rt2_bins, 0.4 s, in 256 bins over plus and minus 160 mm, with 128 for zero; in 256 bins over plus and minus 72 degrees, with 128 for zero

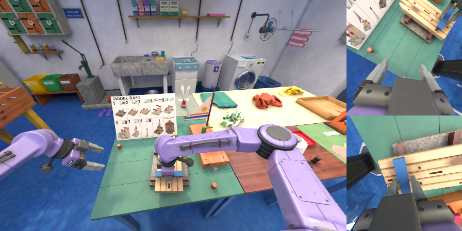R 380 8 103, 0 0 -100, 100 -3 0, 37. L 424 312 185, 22 -49 -85, -91 -42 0, 85. Base. Head -2 39. Camera 135 -3 655, 77 -3 -63, -4 -100 0

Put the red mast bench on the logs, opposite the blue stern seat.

0 151 94 161 128 128 131 154 128 128 128 128 128 128 25 128 128 128 128 128
